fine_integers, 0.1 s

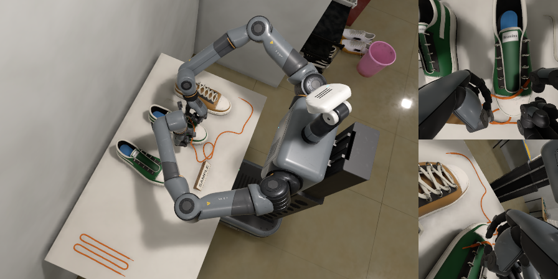R 478 -46 108, 17 36 -92, -98 -1 -19, 4, tips 18 32 107, 25 61 109, 6 44 75, -13 40 67. L 447 36 94, -64 -36 -68, -52 -45 73, 0, tips 17 -40 107, 24 -51 109, 6 -44 70, -13 -41 62. Base. Camera 324 526 1452, 3 -35 -93, -92 -38 11
47781,-4568,10764,-19846,19017,1715,426,1765,3165,10718,2520,6069,10863,560,4413,7457,-1311,4031,6665,44710,3643,9376,21450,-10665,-5957,0,1727,-3968,10720,2424,-5055,10875,560,-4409,6975,-1327,-4099,6222,0,0,0

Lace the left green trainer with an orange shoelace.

48804,-5703,11715,-18384,18090,3337,459,1788,3169,10714,2543,6106,10864,560,4423,7457,-1348,4021,6639,44743,2815,10032,21950,-13941,-4005,0,1771,-4136,10644,2446,-4903,10813,560,-4404,6946,-1320,-4098,6162,-13,0,2
